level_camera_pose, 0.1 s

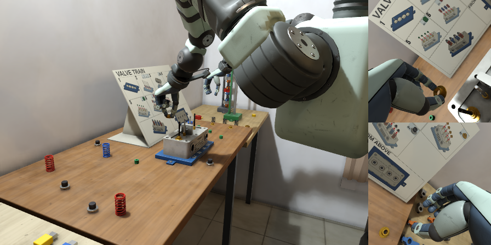R 132 196 1202, -1 100 0, -78 0 62, 30, tips 13 18 105, 18 61 105, 3 61 105, -10 61 102. L -43 204 815, 6 100 8, 80 0 -60, 4, tips 13 -27 104, 13 -51 105, 6 -37 57, -8 -35 51. Base. Camera 350, 1 27 96, 100 -3 0
R533549551499600500422500562030t500500500i500500500m500500500r500500500 L489551454506600508580500440004t500500500i500500500m500500500r500500500 B500500500

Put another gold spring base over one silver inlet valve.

Rr500501500 L499551459506599508580500440001t500496499i501503499m500500499
